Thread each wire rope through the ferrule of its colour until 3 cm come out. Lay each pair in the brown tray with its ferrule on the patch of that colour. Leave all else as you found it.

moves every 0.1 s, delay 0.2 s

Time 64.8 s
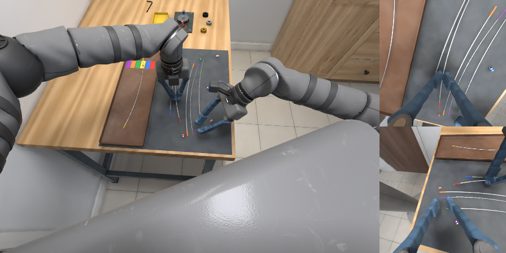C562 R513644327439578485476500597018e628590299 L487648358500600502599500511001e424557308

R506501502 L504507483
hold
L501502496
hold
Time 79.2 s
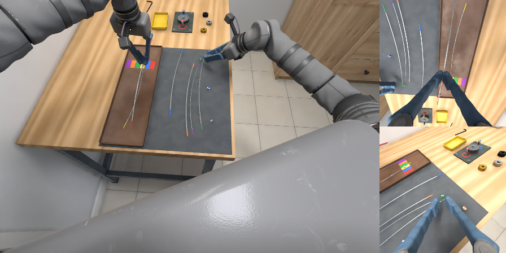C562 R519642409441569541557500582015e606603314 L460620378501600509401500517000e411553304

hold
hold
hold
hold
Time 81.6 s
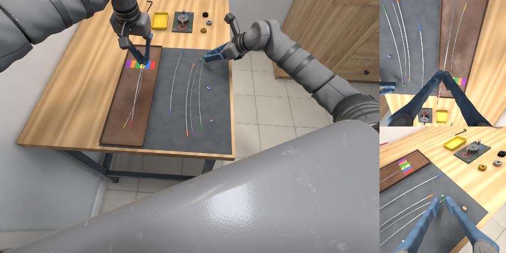C562 R519642409441569541557500582015e606603314 L460620378501600509401500517000e411553304

hold
hold
R499501501 L499510499499499500500
R497501502 L499522500
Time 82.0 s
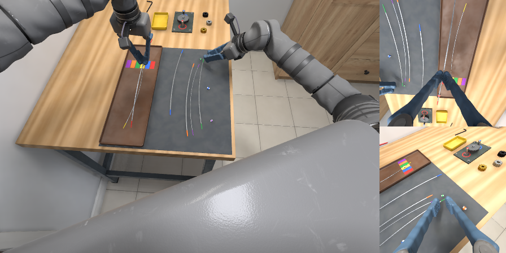C562 R519642409441569541557500582015e606603314 L460620378501600509401500517000e411553304

R495502503 L499535506498496500500
R494502504500501500500 L500543513498493500500
R493503505 L501544516498491500500
R492503506 L502544515499491501500
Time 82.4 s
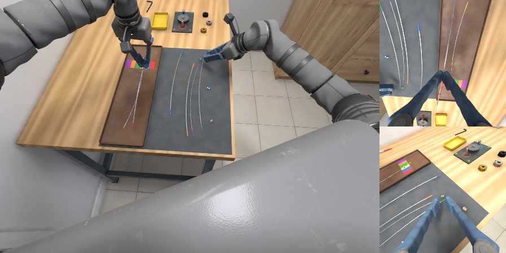C562 R518643409441569541557500582015e605603315 L460627379501600507401500515000e414557305

R491503506 L502539512499491501500
R490503507 L501535510499492501500
R489504508 L501529507499494500500
R489504508 L500524504499495500500
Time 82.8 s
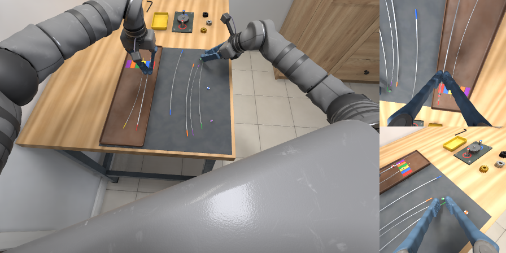C562 R515644411441569541557500582015e602604317 L461640383500600505400500505000e424564307

R490505507500501499500 L500518502
R491505506 L500513501
R492505505 L501509501499500500500
R494506504 L501506500
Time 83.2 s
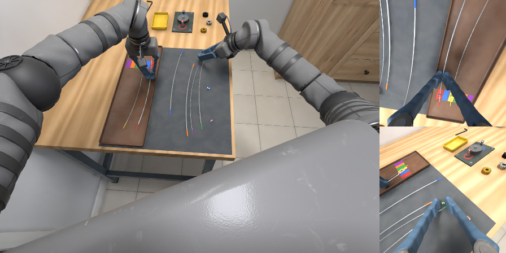C562 R512645413441570542558500582015e598605319 L461648385500600503400500500000e429568307

R496506503 L500504500498500500500
R497506502 L499503500498500500500
R498505502e494505499 L500502500497500500500
R499505501 L501502500
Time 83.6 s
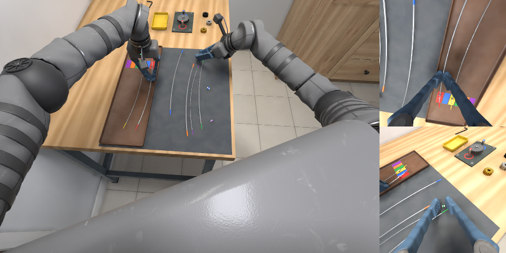C562 R510647414442570542558500581015e596606319 L461650385500600502400500500000e431569307

R499504501 L500501500498500500500
R499504500 L500501500498500500500
R499503501
R500503500
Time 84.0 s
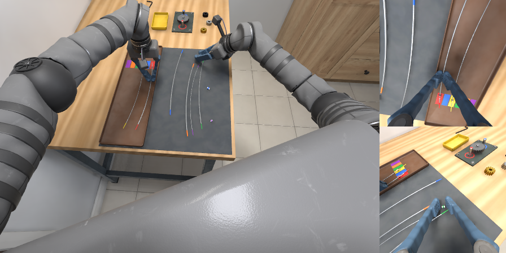C562 R509648415442570542558500581015e595607319 L461650385500600499400500500000e435568308

R500503500
hold
hold
R500502500500500500493 L500501500500500500508
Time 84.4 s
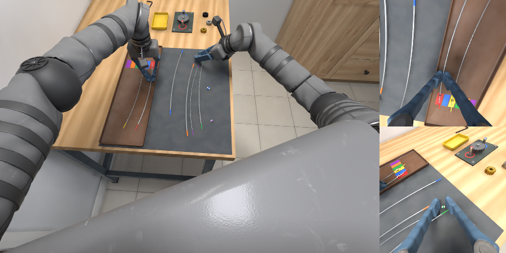C562 R509649415442570542558500581015e595607319 L461650385500600498400500500000e437568308

hold
hold
hold
hold
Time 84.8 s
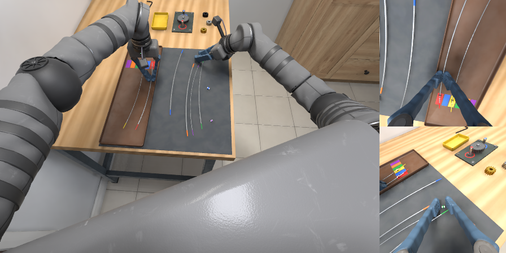C562 R509649415442569542558500581013e595608319 L461650385500600498400500500002e437568308

R500502501500500500497
hold
hold
R500502500
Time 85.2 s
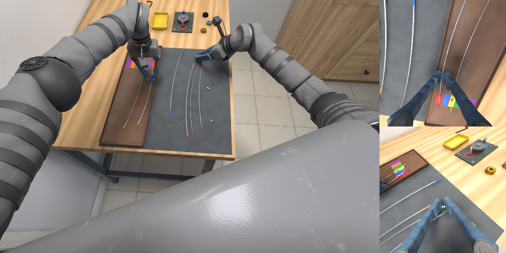C562 R509649415442569542558500581007e595608319 L461650385500600498400500500005e437568308

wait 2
R500494499 L501494500
R500486497500499500500 L501487500500502501500
R500477486500496500500 L501479500500512503500
R501473474500492500500 L500474499501525505500
R501478460500489500500 L499474497502536508500
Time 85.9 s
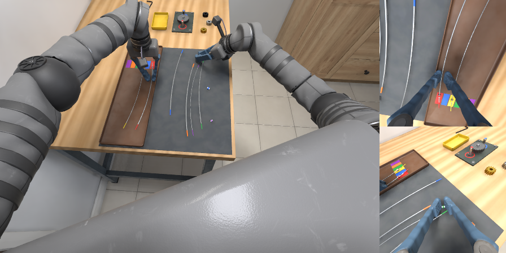C562 R509646414441569541557500582007e596606319 L461647385499600499400499503007e436566308

R501486451499487500500 L499474496502543509500e479483501
R500494445499486500500 L501476493502546509500
R501498443499486500500 L502477492502547509500
R501500442500486500500 L503478490502547510500
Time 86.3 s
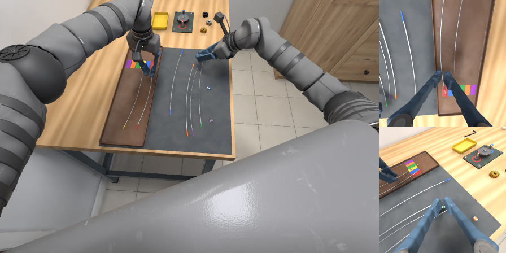C562 R510640403438570535549499587007e605603315 L461640384492600502407492537007e430561308

R501500442500486501500e526493478 L503479488502547510500
R501500442499485501500e525492478 L504481486502547510500
R501500442499485501500e523491479 L505483484502547510500
R501500442499485500500 L506485482502547510500
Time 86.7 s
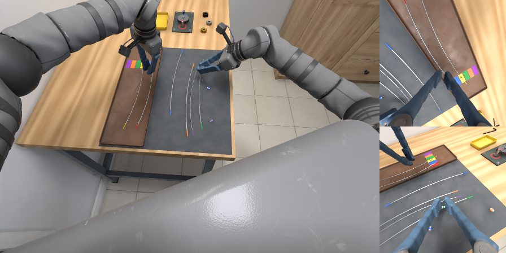C562 R510640385433570526536499593007e614601308 L462633381485598511439481577007e422554308

R501500442499486500500 L507487481502547510500
R501500442499486500500 L507489480501547509500
R502500441499486500500 L507490479501547509500
R502500441500485500500 L508491479501547509500
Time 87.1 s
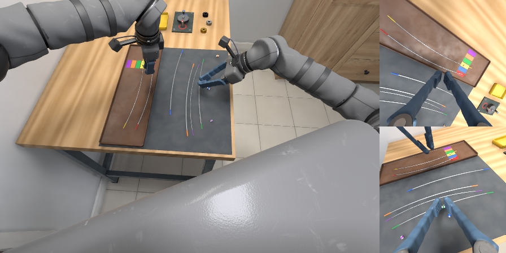C562 R510640365430570514520500598007e621597303 L464628375483595524493474596007e414547306

R502500442500485500500 L508492478502547510500
R502500442500486500500 L509492478502547510500e478485490
R502500442499486500500 L509493478502547510500
R501500442499486500500e514486487 L509494478502547509500
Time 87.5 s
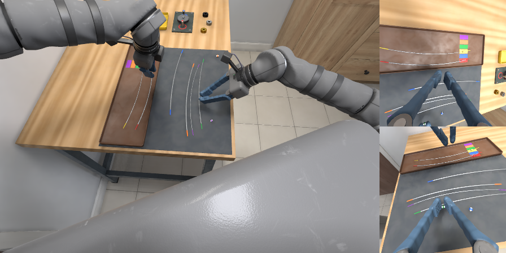C562 R511640349429570505506499600007e627591298 L466626370487593533537474589007e407541303

R501501442499486500500 L509495478502547509500
R501506445499488500500 L509496477502547510500
R502512450499491500500 L510497476502547510500
R502518463499494500500 L510498476502547510500
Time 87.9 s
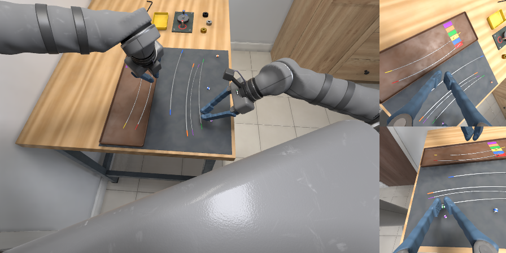C562 R512641329429570493490500600007e631587294 L469624362497591541582479553007e400537299

R501522477 L509500475502545509500
R500520488 L510502472501535507500
R500517495500499500508 L511503470501522504500
L509503476500511502500
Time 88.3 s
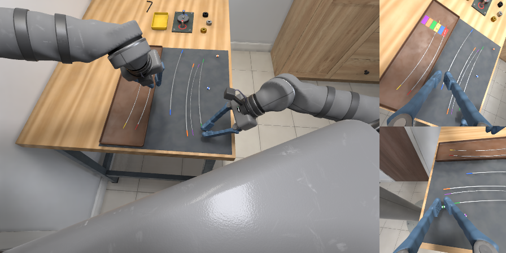C562 R512646320429570490486500599007e633587291 L472623355507591542598487513007e396533296

hold
hold
hold
hold
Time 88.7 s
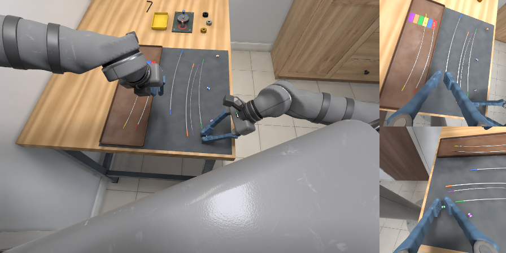C562 R512649319429570489485500599015e632588290 L474624348510590541599490499007e395532296

L500500500
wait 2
R500493504497500496500 L496500488497500500500
R500486509494499491500 L492501474495500501500
R499486520490499486500 L488502454491500502500
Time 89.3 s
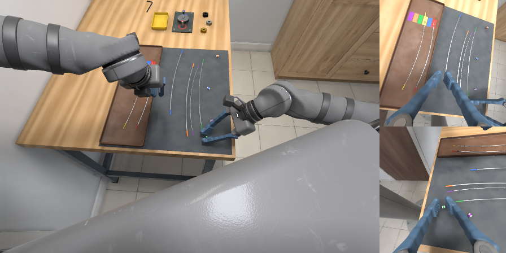C562 R512648319430571488485502599015e632588291 L474624347510591540599490499007e395532295

R498490529488498482485 L489505440489500503506
R498497537487498481500 L499510433487500504500
R497499540487498480500 L514516433486500504500
R497501541487498480500 L531523441485500504500
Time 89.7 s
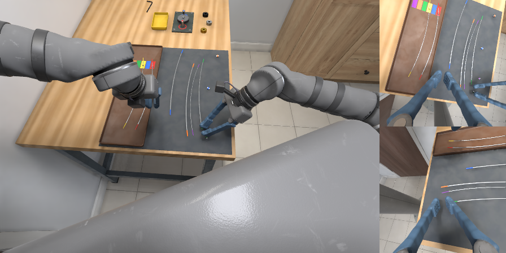C562 R512645328444580478485517597015e624592303 L472626329507595530600492500012e392530293

R497501541487498480500 L545528450485500504500
R497501541487498480500 L554530459485500503500
R497501541487498480500 L559531464485500503500e562533530
R497501541487498479500 L560531466485500503500e564537526
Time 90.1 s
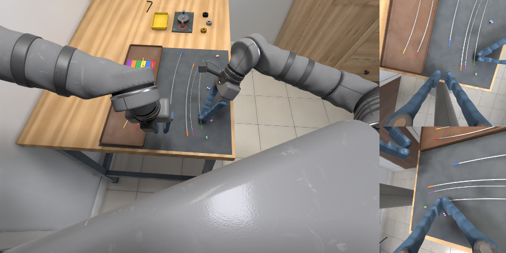C562 R511646341462585464488533593000e609594319 L485634314503599515600497501013e404534301

R497500541487497479500 L560531468486500503500
R497500542487497479500 L554527472490500502500
R497500541487498480500 L545522477
R498500539488498481500 L529514485
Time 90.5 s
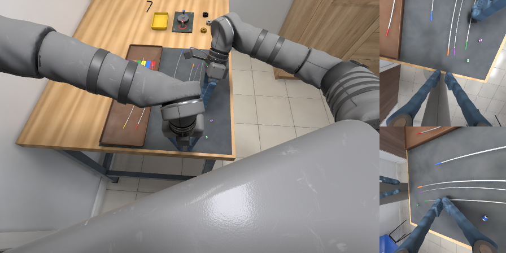C562 R510647354482585451494549587000e591590335 L503643304500600501600500501013e424545308

R498500535490499483500
R499499525494499488500 L506503496
hold
hold
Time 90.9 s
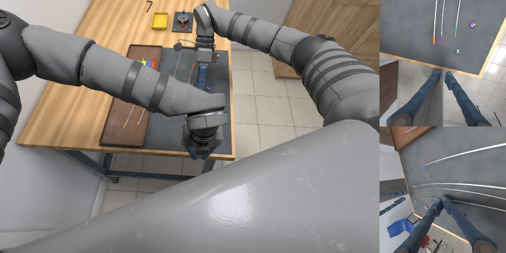C562 R509647364497581441502559581000e573582345 L508646301500600500600500501013e432548309

hold
hold
hold
R500504500
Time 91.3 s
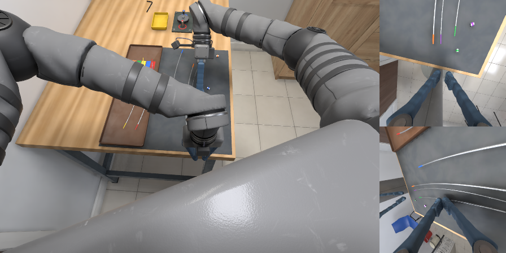C562 R509647364498581441503559581000e571581346 L508646301500600500600500501013e432549309

R499508500
R499511500
R499510499
R500507495
R500504488500501500500
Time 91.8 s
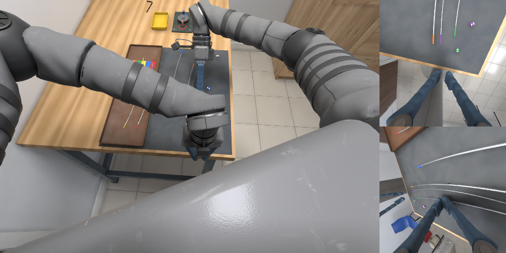C562 R509649364498581441503559581000e570582346 L508646301500600500600500501013e432549309

R500502474e517513491
R500502460e524518486
R500502449e528522483
R500502442
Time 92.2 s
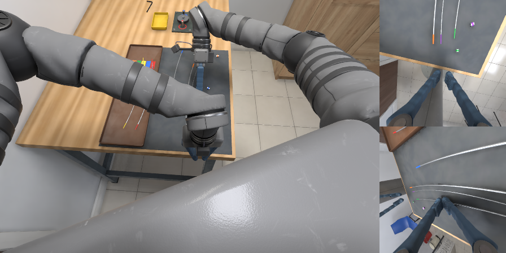C562 R509650359498581442503558581000e574585344 L508646301500600500600500501013e432549309

R499502438
R499502436
R500502435
R500502435
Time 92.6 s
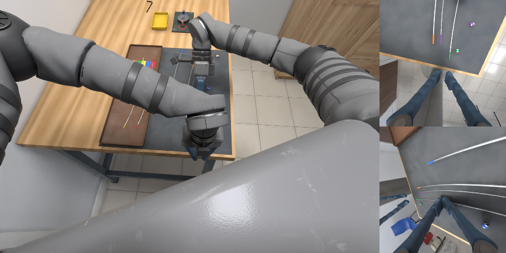C562 R508650344498582443503558582000e583591338 L508646301500600500600500501013e432549309

R500502435e517522478
R499503436e513523478
R500504441e510522479
R500506449
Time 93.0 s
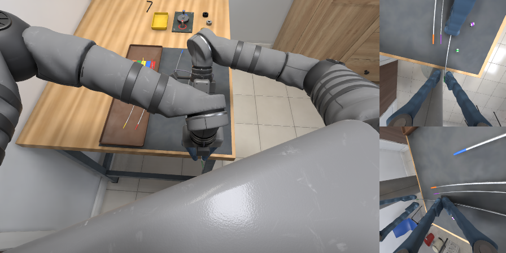C562 R508650325498582442503558582000e588597332 L508646301500600500600500501013e432549309

R501506463
hold
hold
hold
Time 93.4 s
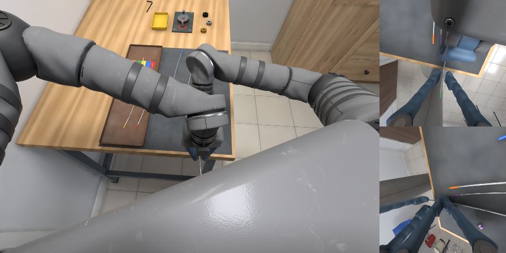C562 R508650312497582443503557582000e591600328 L508646301500600500600500501013e432549309

hold
hold
R501505490 L500508501
R501505487 L501516501
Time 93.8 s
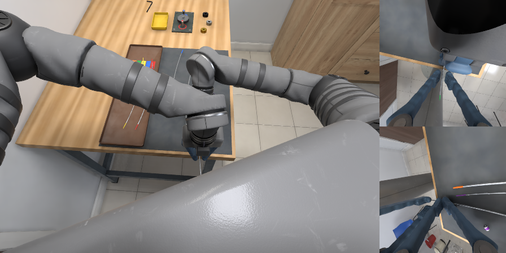C562 R508650311497582443503557582000e591600328 L508646301500600500600500501013e432549309

L501519501
L501517500
hold
hold
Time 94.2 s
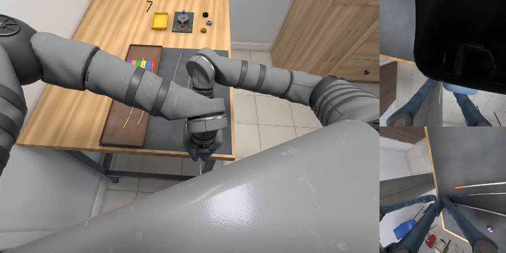C562 R508650310497582442503558582000e591601327 L508651302500600500600500501013e433552309

L500503500500500500494
L500503500500500500494
L500503500500500500494
hold
L499502500500500500495
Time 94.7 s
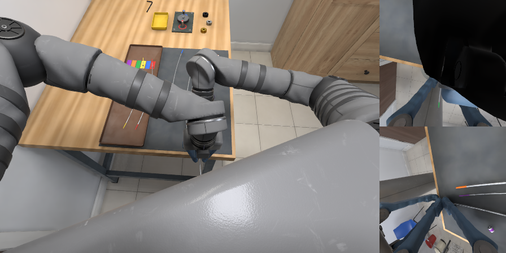C562 R508650310497582442503558582000e591601327 L508652302500600500600500501008e433552310

L499502500
hold
hold
hold
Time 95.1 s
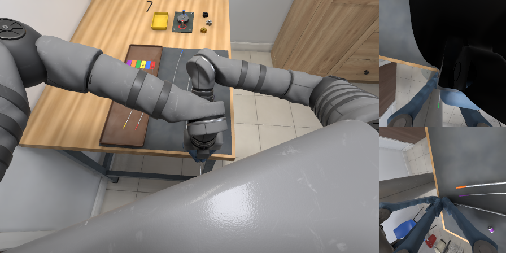C562 R508650310497582442503558582000e591601327 L509652302500600500600500501001e433552309

hold
R501495496
R503485499499499500500
R509480504503500505500
R515480511508500510500
R522487513512501514500
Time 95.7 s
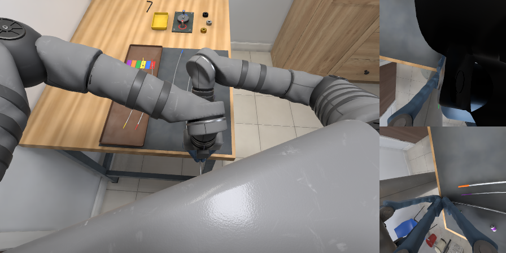C562 R509647309497582442502558582000e592600328 L509652302500600500600500501001e433552310

R526494514514501517518
R528498514515501518500 L499499500
R529500514515501518500e560478459 L499495502
R529500514515501518500e558472456 L499491511
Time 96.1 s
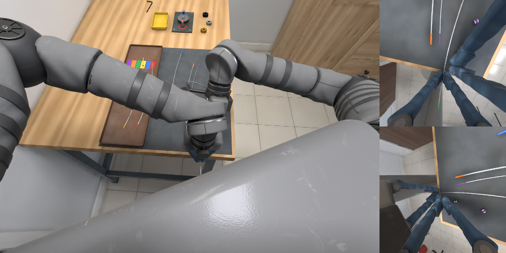C562 R516644314482587454495546589000e608595321 L509652302500600500600500501001e433552310

R529500514515501518500 L500488521
R529500514516501518500 L500490534
R529500515516501518500 L500494544
R529501515516500518500 L500497551
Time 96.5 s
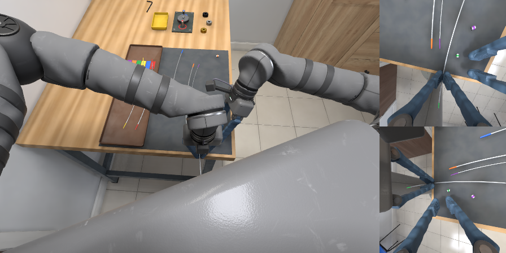C562 R525644318465588469489529595018e626585307 L508649307500600500600500501001e432550310

R528501515515500518500 L499499554501499500500
R525500514515500518500 L499499555e505503500
R522500514514501517500 L499500555502499500500
R516500513511502512500 L499500555502499500500
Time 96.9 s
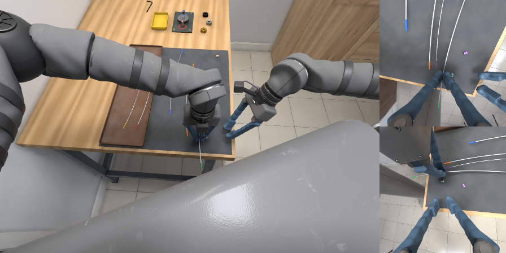C562 R534644322448584482484511598018e638559300 L508648323500600500600500502001e433549310

R511501511 L499500555
L499500555502499500500
L501500552502499500500
L508503542
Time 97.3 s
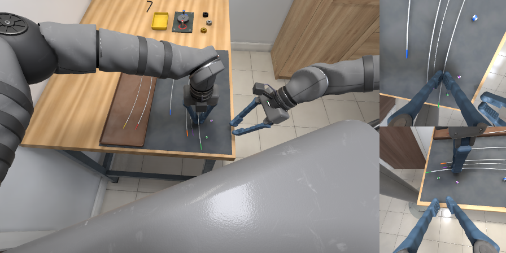C562 R538644325439579491485500599018e637541303 L508648342500600501600500503001e437551310

L515506529
L515506516
hold
hold
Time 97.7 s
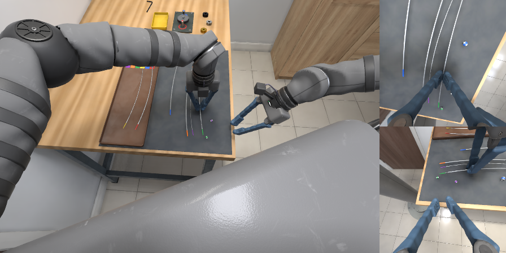C562 R538644325439579491485500599018e637541303 L511650351499600502600500503001e445554310

hold
hold
hold
hold
L499500499500498500500
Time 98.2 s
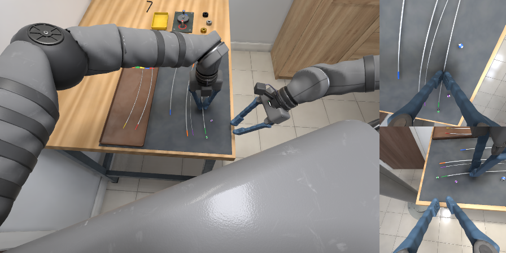C562 R538644325439579491485500599018e637541303 L512650351500600503600500503001e446554310

L498501497499497500500
L497501496499496499500
L496501495498496499500
L497501496
L499501497499498500500
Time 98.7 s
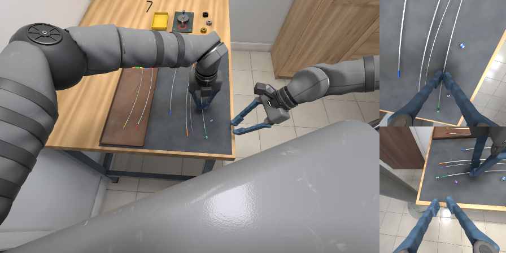C562 R538644325439579491485500599018e637541303 L511650350500600502600500507001e444554310

hold
hold
hold
L499500500
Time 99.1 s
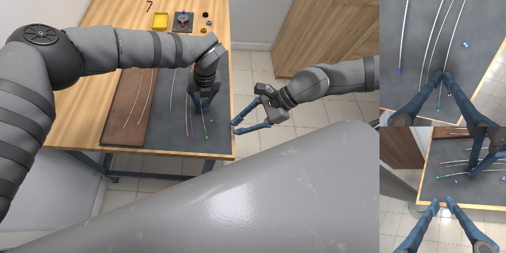C562 R538644325439579491485500599018e637541303 L511651350500600501600500509001e444555310

hold
L499501500
L499501500
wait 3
L500500499
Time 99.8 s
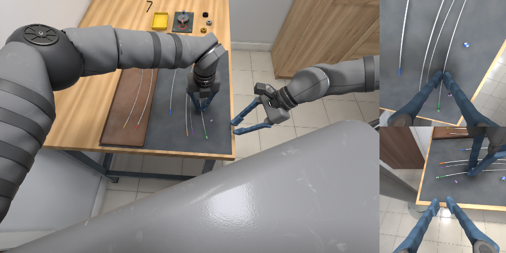C562 R538644325439579491485500599018e637541303 L511651350500600501600500509001e444555310

L500500498
L500500497
L501500496
L501501495
L501501494
L501501493
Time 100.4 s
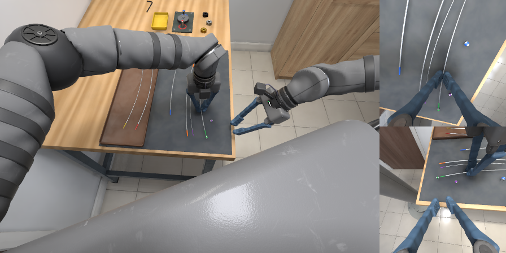C562 R538644325439579491485500599018e637541303 L511651349500600501600500509001e443554310

L501500491
L502500488
L503500485
L503500482
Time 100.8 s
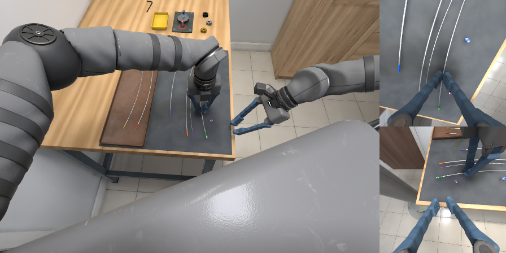C562 R538644325439579491485500599018e637541303 L511651346500600501600500509001e442554310

L504500479
L504500478
L504500478
L503500482e496502500
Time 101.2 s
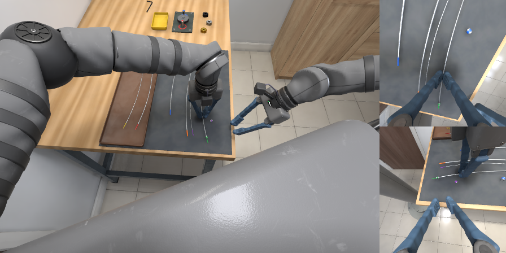C562 R538644325439579491485500599018e637541303 L512651340500600501600500509001e441553310

L502500487
L501499493
L500498496
hold
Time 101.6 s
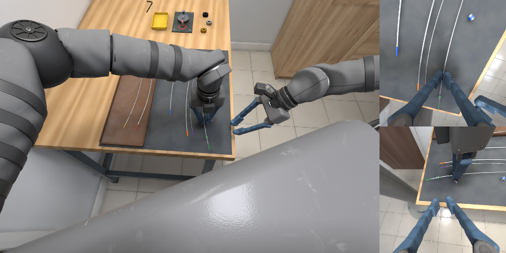C562 R538644325439579491485500599018e637541303 L513651335500600501600500509001e440553310

L500498499
L500499500
hold
hold
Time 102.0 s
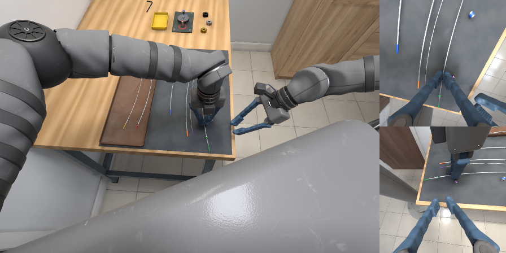C562 R538644325439579491485500599018e637541303 L513650335500600501600500509001e440553310

hold
hold
hold
hold
